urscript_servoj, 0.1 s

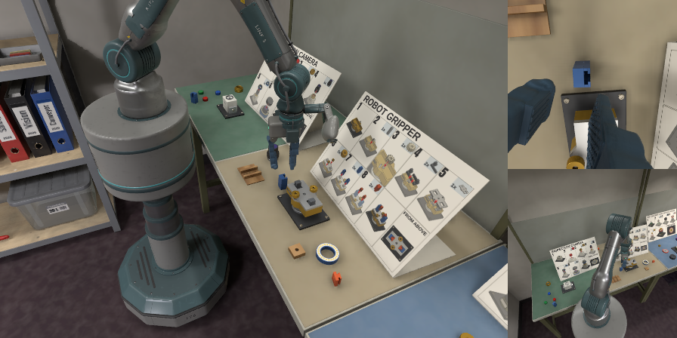R joints 51 35 111 -2 31 64, 358 -409 102, 2 -5 -100, 92 -39 4, 35. Torso joints 255. Base. Camera -60 -1055 706, 33 70 -63, 91 -42 0
servoj([0.8849, 0.6147, 1.9356, -0.0430, 0.5375, 1.1229])
rq_move(157)
set_torso([0.255])
set_base([0.000, 0.000, 0.0000])

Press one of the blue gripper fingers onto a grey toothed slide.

servoj([0.8764, 0.6653, 1.9283, -0.0082, 0.5253, 0.8359])
set_base([0.000, 0.000, -0.0002])
